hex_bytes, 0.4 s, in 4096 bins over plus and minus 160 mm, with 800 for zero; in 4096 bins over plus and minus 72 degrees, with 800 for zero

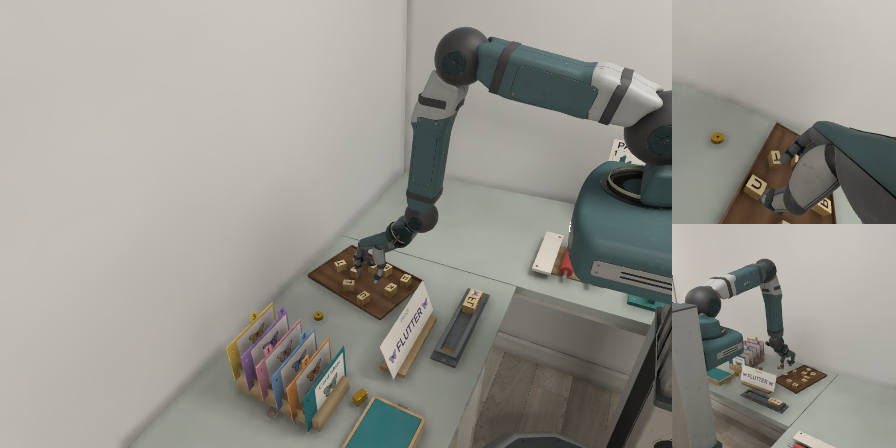R 35 761 934, -18 97 -16, -65 0 76, 26, tips 16 18 125, 16 75 125, 6 44 74. Camera 847, -3 54 84, 100 6 0

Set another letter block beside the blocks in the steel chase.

7EC8018578037FD806B9C800800800800800800800800800
